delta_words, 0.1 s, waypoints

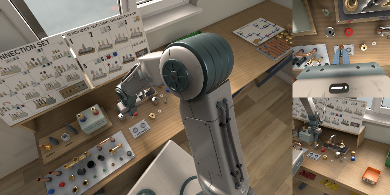R -82 667 318, -1 100 0, 84 0 55, 7. Base. Head 41 58. Camera 797, 0 85 53, 100 0 0

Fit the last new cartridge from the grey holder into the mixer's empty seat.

R left 20 up 10 away 71 tipaway 0 close 7 B500500500 E495499
